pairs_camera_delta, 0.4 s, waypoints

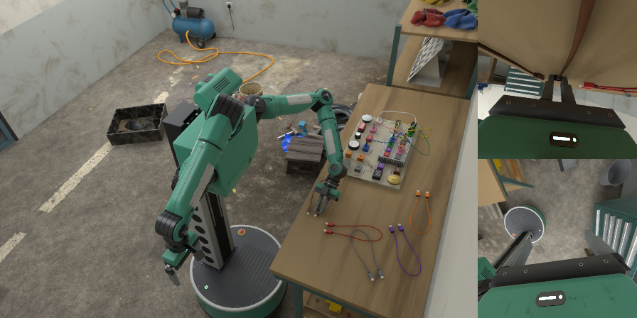R -160 335 1216, 12 72 68, -49 64 -59, 110. L 372 240 1815, -42 91 1, 77 36 -52, 15. Base. Camera 1471, -12 -72 -68

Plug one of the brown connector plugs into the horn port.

R: position x=+0 y=+0 z=+0 | L: position x=-2 y=-16 z=-16 rotation rx=+2.2 ry=+2.1 rz=-0.2 grip=-7 | base forward=+0 left=+0 turn_left=+0.0
